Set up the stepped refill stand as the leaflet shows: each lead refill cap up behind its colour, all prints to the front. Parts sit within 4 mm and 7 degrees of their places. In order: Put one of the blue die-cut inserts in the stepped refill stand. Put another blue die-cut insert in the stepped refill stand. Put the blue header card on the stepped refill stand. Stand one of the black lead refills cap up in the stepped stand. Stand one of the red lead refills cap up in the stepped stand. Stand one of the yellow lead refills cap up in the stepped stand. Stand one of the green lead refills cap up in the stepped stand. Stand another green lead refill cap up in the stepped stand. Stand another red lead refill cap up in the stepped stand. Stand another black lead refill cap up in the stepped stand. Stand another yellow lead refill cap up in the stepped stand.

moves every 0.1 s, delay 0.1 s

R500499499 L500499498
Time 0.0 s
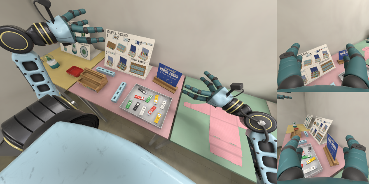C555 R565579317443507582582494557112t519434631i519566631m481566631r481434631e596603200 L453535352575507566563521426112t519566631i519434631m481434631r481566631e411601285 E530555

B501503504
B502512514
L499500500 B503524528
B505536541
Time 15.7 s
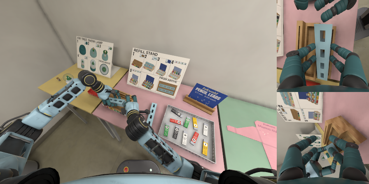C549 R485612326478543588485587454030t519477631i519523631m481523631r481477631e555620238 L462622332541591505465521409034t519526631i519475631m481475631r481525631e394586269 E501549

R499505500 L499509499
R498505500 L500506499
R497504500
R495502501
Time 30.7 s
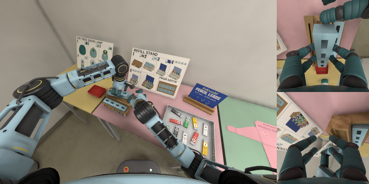C549 R495612334481557580422541452030t519477631i519523631m481523631r481477631e557618248 L470615343485599504457498410033t519525630i519476631m481476631r481525631e416562295 E501549

R498505500 L500509499
R498505500 L499510499
R497505500 L499510499
R497505500 L499508499
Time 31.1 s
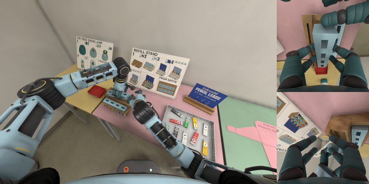C549 R494614334481557580422541452030t519477631i519523631m481523631r481477631e557618248 L469618343483598503457495410033t519525630i519476631m481476631r481525631e417563296 E501549

R497505501 L499506500
R496504502
R495502502
R495500501
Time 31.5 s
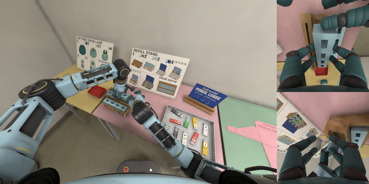C549 R492616335481557580422541452030t519477631i519523631m481523631r481477631e556618248 L469620343483598503457495410033t519525630i519476631m481476631r481525631e417564295 E501549

Rm500501500
L501500498i500503500m500503500r500495499
Rm500504501
hold
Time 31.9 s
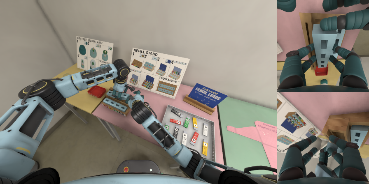C549 R492616335481557580423541452030t519477631i519523631m481520630r481477631e556618248 L469620344483598503457496410033t519525630i519476631m481476631r481525631e417564296 E501549

Rm500505502
Rm500506502 Lt500499500i500502500m500502500r500498500
Rm500507502 Lt500501500i500500499m500500499r500501500
Lt500502500i500498500m500498500r500502500
Rm500507501 Lt500504500i500496500m500496500r500504500
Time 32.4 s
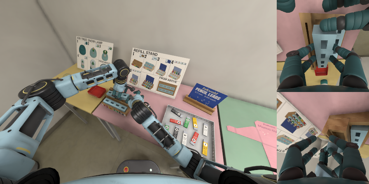C549 R491616335481557580423541452030t519477631i519523631m481521631r481477631e556618248 L469620343483598503457496410034t519526631i519475631m481475631r481525631e417564295 E501549

Rm500507501 Lt500505500i500495500m500495500r500504500
Lt500503500i500495500r500505500
Rm500506501 Lt500502500m500497500
Lm500498500
